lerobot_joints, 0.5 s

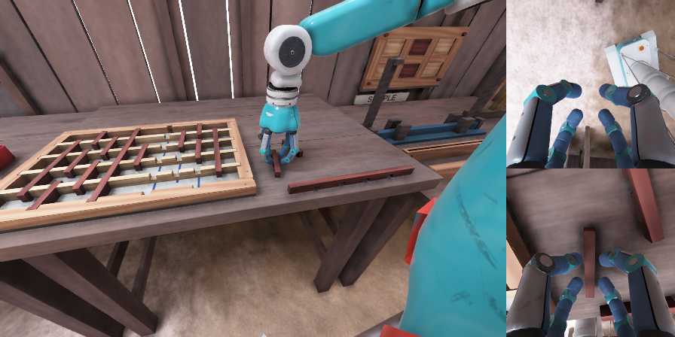R joints 48 74 -69 115 73 -71 -129, 372 -353 31, 0 0 -100, -100 -5 0, 30, tips 0 -22 123, 22 0 123, 0 22 123, -22 0 123. L joints 81 79 -73 120 -80 85 -7, 389 302 226, -1 0 -100, 41 -91 0, 31, tips 0 22 123, 22 0 123, 0 -22 123, -22 0 123. Torso joints 491. Base. Head -43 38. Camera 140 -59 278, 58 -54 -61, -68 -73 0
{"right_j1.pos": 47.7, "right_j2.pos": 73.8, "right_j3.pos": -69.5, "right_j4.pos": 115.0, "right_j5.pos": 72.6, "right_j6.pos": -70.7, "right_j7.pos": -129.2, "right_grip.pos": 24, "right_thumb_x.pos": 0.0, "right_thumb_y.pos": -21.8, "right_thumb_z.pos": 123.1, "right_index_x.pos": 22.2, "right_index_y.pos": 0.0, "right_index_z.pos": 123.3, "right_middle_x.pos": 0.0, "right_middle_y.pos": 21.9, "right_middle_z.pos": 123.5, "right_ring_x.pos": -21.8, "right_ring_y.pos": 0.0, "right_ring_z.pos": 123.4, "left_j1.pos": 80.5, "left_j2.pos": 78.8, "left_j3.pos": -72.7, "left_j4.pos": 120.3, "left_j5.pos": -80.5, "left_j6.pos": 85.2, "left_j7.pos": -7.4, "left_grip.pos": 25, "left_thumb_x.pos": 0.0, "left_thumb_y.pos": 22.3, "left_thumb_z.pos": 123.2, "left_index_x.pos": 22.5, "left_index_y.pos": 0.0, "left_index_z.pos": 123.0, "left_middle_x.pos": 0.0, "left_middle_y.pos": -22.1, "left_middle_z.pos": 123.0, "left_ring_x.pos": -22.2, "left_ring_y.pos": 0.0, "left_ring_z.pos": 122.9, "t1.pos": 491.4, "forward.pos": 0.0, "left.pos": 0.0, "turn_left.pos": 0.0, "pan.pos": -43.1, "tilt.pos": 37.7}

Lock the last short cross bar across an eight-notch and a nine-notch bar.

{"right_j1.pos": 47.4, "right_j2.pos": 73.2, "right_j3.pos": -69.7, "right_j4.pos": 114.3, "right_j5.pos": 72.0, "right_j6.pos": -70.2, "right_j7.pos": -129.3, "right_grip.pos": 3, "right_thumb_x.pos": 0.0, "right_thumb_y.pos": -12.1, "right_thumb_z.pos": 123.2, "right_index_x.pos": 11.7, "right_index_y.pos": 0.0, "right_index_z.pos": 123.5, "right_middle_x.pos": 0.0, "right_middle_y.pos": 16.1, "right_middle_z.pos": 123.7, "right_ring_x.pos": -16.0, "right_ring_y.pos": 0.0, "right_ring_z.pos": 123.7, "left_j1.pos": 80.5, "left_j2.pos": 78.7, "left_j3.pos": -72.7, "left_j4.pos": 120.3, "left_j5.pos": -80.5, "left_j6.pos": 85.2, "left_j7.pos": -7.4, "left_grip.pos": 25, "left_thumb_x.pos": 0.0, "left_thumb_y.pos": 23.2, "left_thumb_z.pos": 122.6, "left_index_x.pos": 22.8, "left_index_y.pos": 0.0, "left_index_z.pos": 122.7, "left_middle_x.pos": 0.0, "left_middle_y.pos": -22.3, "left_middle_z.pos": 122.7, "left_ring_x.pos": -22.2, "left_ring_y.pos": 0.0, "left_ring_z.pos": 122.6, "t1.pos": 491.4, "forward.pos": 0.2, "left.pos": 0.0, "turn_left.pos": 0.0, "pan.pos": -43.1, "tilt.pos": 37.7}
